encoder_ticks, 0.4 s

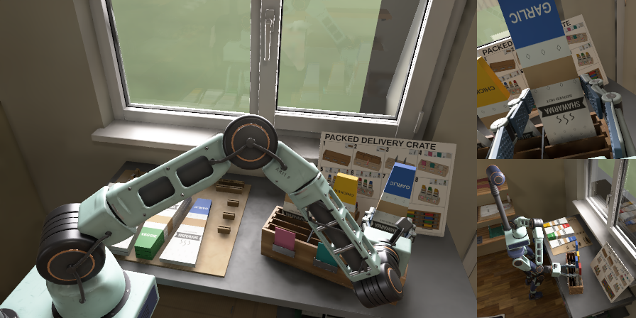R joints 60 59 -32 89 118 84 44, 375 -610 233, 94 -25 -24, -25 -97 0, 74. Torso joints 383. Base. Camera -342 -384 846, 82 18 -55, 21 -98 -1
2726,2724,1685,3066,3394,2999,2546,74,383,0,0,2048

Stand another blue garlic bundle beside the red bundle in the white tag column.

2746,2817,1714,3027,3431,3005,2491,71,382,0,0,2048
